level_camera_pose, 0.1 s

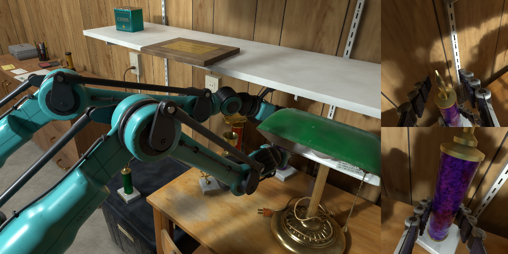R 327 563 835, 52 37 77, 83 0 -56, 42. L 327 421 828, 87 35 34, 37 0 -93, 54. Camera 658, 0 49 87, 100 0 0
R582641459552537577583500444042 L582605457587535534537500407054

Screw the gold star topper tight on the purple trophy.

R582641459551538577583500445028 L581605458579534551554500416054
